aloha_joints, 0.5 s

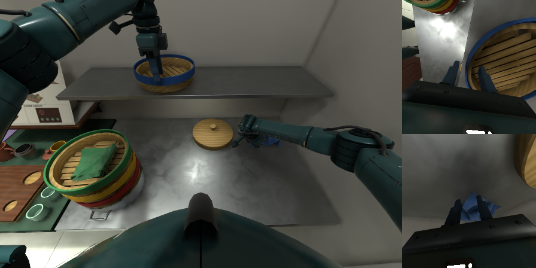R joints 68 27 -95 66 -133 72 -78, 595 -259 45, 30 -37 -88, 76 65 -1, 35. L joints 103 15 -86 47 95 -104 -55, 600 143 393, 1 -1 -100, 100 2 1, 44. Torso joints 480. Base. Head 0 46. Camera 110 0 609, 70 0 -72, 0 -100 0
[1.803, 0.257, -1.502, 0.826, 1.656, -1.807, -0.968, 0.40, 1.181, 0.473, -1.666, 1.146, -2.316, 1.253, -1.366, 0.32, 0.480, 0.000, 0.000, 0.000, -0.001, 0.800]

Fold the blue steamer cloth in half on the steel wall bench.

[1.779, 0.272, -1.502, 0.859, 1.646, -1.787, -0.953, 0.40, 1.181, 0.473, -1.666, 1.146, -2.316, 1.253, -1.366, 0.32, 0.480, 0.000, 0.000, 0.000, 0.002, 0.798]
